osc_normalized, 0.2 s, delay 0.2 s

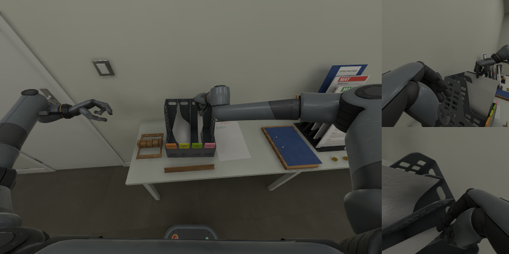R 667 -49 289, 26 -9 -96, 80 58 16, 0, tips 13 43 122, 24 49 124, 6 44 66, -13 42 58. L 569 407 331, -16 -80 -57, -81 44 -39, 22, tips 16 -27 123, 25 -66 124, 6 -66 125, -13 -40 66. Base. Head 1 48. Camera 129 1 743, 67 1 -74, 1 -100 0

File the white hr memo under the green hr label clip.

[-0.016, 0.006, 0.108, 0.000, 0.000, 0.000, 0.64, 0.001, -0.002, 0.001, 0.001, -0.013, -0.008, 0.000, -0.002, 0.018, 0.001, -0.001, 0.024, 0.000, 0.000, 0.000, 0.000, 0.000, 0.000, 0.54, 0.000, 0.000, 0.000, 0.000, 0.000, 0.000, 0.000, 0.000, 0.000, 0.000, 0.000, 0.000, 0.000, 0.000, 0.000, 0.000, 0.000]
